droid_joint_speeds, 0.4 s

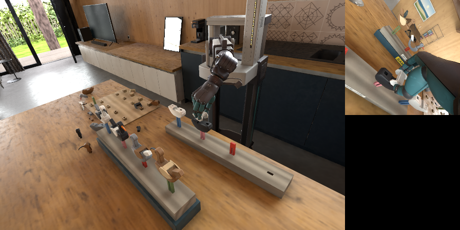R joints -33 97 78 -36 -68 37, 648 265 1093, 11 -22 -97, 99 -5 12, 35, tips 15 19 122, 23 69 123, 6 69 123, -8 28 65, -17 31 57. Torso joints 709. Base. Camera 1199 659 1541, -58 -60 -54, -66 74 -11

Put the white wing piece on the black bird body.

[0.01, 0.00, -0.001, 0.00, 0.00, -0.01, 0.78, 0.000, 0.000, 0.000, 0.000, 0.000, 0.000, 0.000, 0.000, 0.000, 0.000, 0.000, 0.000, 0.000, 0.000, 0.000, 0.000, 0.000, 0.000, 0.000]
